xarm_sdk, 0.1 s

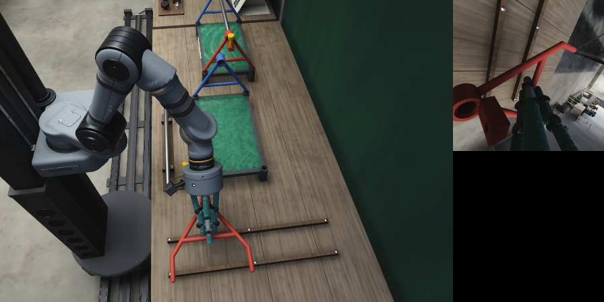R 441 -358 112, -1 -60 -80, 86 -41 30, 20. Base. Camera 431 -690 944, 9 58 -81, 99 -15 1
arm.set_servo_cartesian([441.1, -358.5, 112.0, 159.4, 30.9, 53.4])
arm.set_gripper_position(131)
base.move(0.0, 0.0, 0.0)

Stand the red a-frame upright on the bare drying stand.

arm.set_servo_cartesian([440.9, -358.3, 112.6, 159.4, 30.8, 53.3])
arm.set_gripper_position(0)
base.move(0.0, -3.6, 0.6)
